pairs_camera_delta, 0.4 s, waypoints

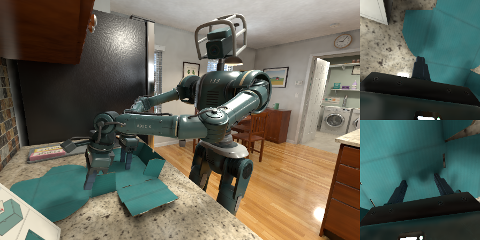R -245 192 726, -15 98 11, -56 -18 81, 70. L -281 199 498, -35 93 14, -55 -32 77, 0. Base. Camera 1266, 3 -98 -19

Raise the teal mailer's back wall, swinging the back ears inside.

R: position x=-1 y=+12 z=+2 rotation rx=-0.1 ry=+0.0 rz=-0.3 grip=+1 | L: position x=+17 y=-19 z=+9 rotation rx=-5.4 ry=-0.9 rz=+0.1 grip=+1
